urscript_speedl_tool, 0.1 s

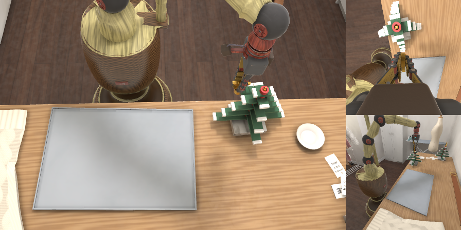R 242 793 484, 0 100 -1, -2 -1 -100, 9. Base. Camera 1080, 3 90 43, 100 -4 0

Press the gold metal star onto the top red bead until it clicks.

speedl(in_tool([0.202, -0.022, -0.055, 0.00, -0.02, -0.37]), a=5)
rq_move(254)
set_base([0.000, 0.000, 0.00])
